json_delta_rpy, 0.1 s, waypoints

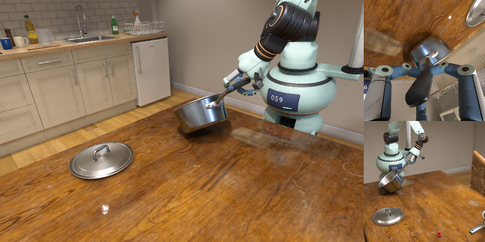R 457 -6 230, -5 -58 -81, 24 -79 56, 22, tips 0 -16 128, 19 9 131, -20 0 129. Camera 1076 390 480, -62 -64 -45, -71 70 -3

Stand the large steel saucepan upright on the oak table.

{"arm": {"position": {"x": 5.8, "y": 71.8, "z": -79.4}, "rotation": {"roll": -18.0, "pitch": 1.4, "yaw": -0.4}, "grip": 0.05, "thumb": {"thumb_x": 0.0, "thumb_y": 5.1, "thumb_z": -5.0}, "index": {"index_x": -14.2, "index_y": -7.4, "index_z": -10.8}, "middle": {"middle_x": 13.0, "middle_y": -1.1, "middle_z": -7.0}}}
